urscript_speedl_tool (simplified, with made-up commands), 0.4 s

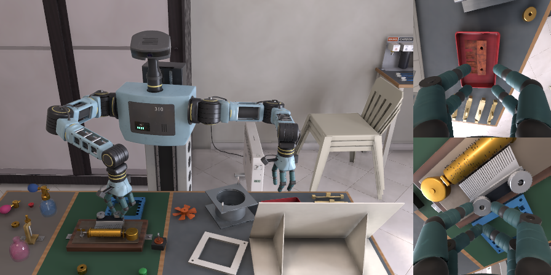R -301 851 1120, 0 100 0, -83 0 56, 21, tips 18 -18 130, 19 19 131, -19 6 126, -19 -5 126. L 288 813 1230, 0 100 0, -19 0 98, 31, tips 19 23 131, 19 -24 131, -19 -23 131, -19 23 131. Base. Camera 1733, 0 45 89, 100 0 0

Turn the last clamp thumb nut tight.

right: speedl(in_tool([0.016, -0.032, 0.003, -0.02, 0.01, 2.03]), a=5)
right: rq_move(240)
right: set_thumb([0.000, 0.000, 0.000])
right: set_index([0.000, 0.003, 0.002])
right: set_middle([0.000, 0.003, 0.003])
right: set_ring([0.000, -0.002, 0.003])
left: speedl(in_tool([0.000, 0.000, 0.000, 0.00, 0.00, 0.00]), a=5)
left: rq_move(184)
left: set_thumb([0.000, 0.000, 0.000])
left: set_index([0.000, 0.000, 0.000])
left: set_middle([0.000, 0.000, 0.000])
left: set_ring([0.000, 0.000, 0.000])
set_base([0.000, 0.000, 0.000])
